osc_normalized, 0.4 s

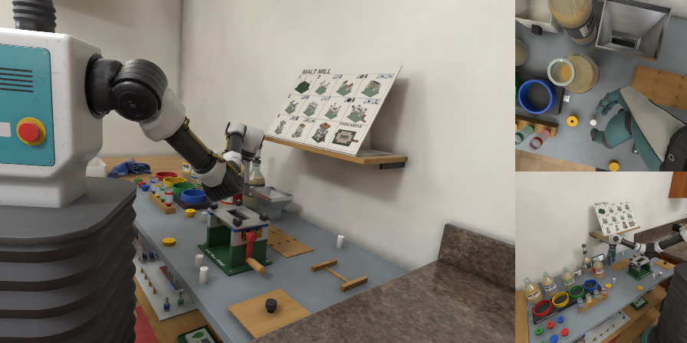R 515 -363 147, 5 79 -61, 19 -60 -77, 34, tips 15 22 124, 23 72 125, 7 71 125, -10 40 66, -22 39 59. Base. Camera -671 -370 471, 97 -10 -22, -8 -99 8

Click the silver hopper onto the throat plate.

[-0.006, -0.002, 0.002, 0.000, 0.000, 0.000, -0.24, -0.013, -0.137, 0.003, 0.004, 0.142, -0.010, -0.004, 0.086, -0.001, -0.003, 0.015, 0.081, 0.002, -0.003, 0.037, 0.000, 0.000, 0.000]
